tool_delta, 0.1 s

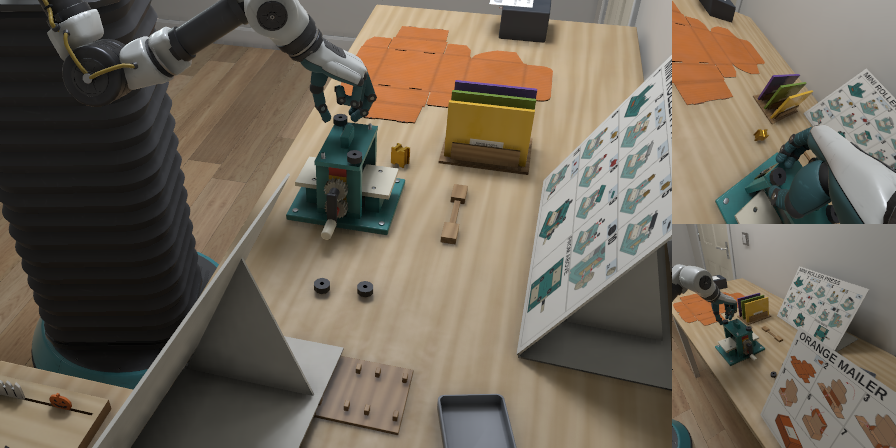R 0 581 1052, -1 100 1, 98 1 19, 30, tips 15 24 124, 24 69 125, 6 69 125, -10 40 63, -22 40 56. Base. Camera 720, -1 61 79, 100 1 0

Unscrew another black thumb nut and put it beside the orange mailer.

R500500500499499554501t500500500i500500500m500500500r500500502l500500502 B500500500
